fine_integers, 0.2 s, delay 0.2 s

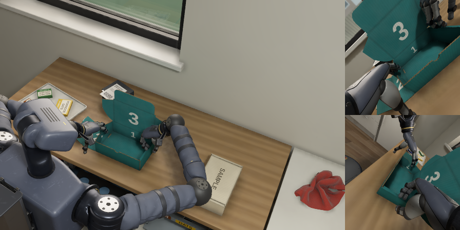R 537 -74 864, 1 -4 -100, -7 100 -4, 21, tips 15 27 125, 23 61 123, 6 63 123, -10 40 66, -21 39 60. L 456 159 830, 14 0 -99, -99 4 -14, 96, tips 15 21 118, 21 -114 119, 4 -115 121, -12 -113 118, -29 -112 97. Base. Camera -410 -649 2160, 64 33 -70, 52 -85 8
53745,-7430,86393,-1150,31254,-580,2063,1476,2657,12463,2290,6115,12263,596,6325,12321,-954,4005,6583,-2127,3896,5962,45567,15935,83031,-21049,21876,-1520,9600,1536,2104,11808,2124,-11448,11921,433,-11503,12053,-1236,-11257,11772,-2855,-11192,9693,0,0,0

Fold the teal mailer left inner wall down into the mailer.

53965,-8042,84887,-1161,31364,-1114,3091,1501,2731,12465,2508,7488,12793,696,7025,12721,-955,4005,6593,-2099,3901,5902,45893,15859,82879,-21074,21914,-1446,9600,1544,2097,11812,2122,-11445,11924,439,-11494,12056,-1238,-11475,11633,-2850,-11203,9689,3,0,-3
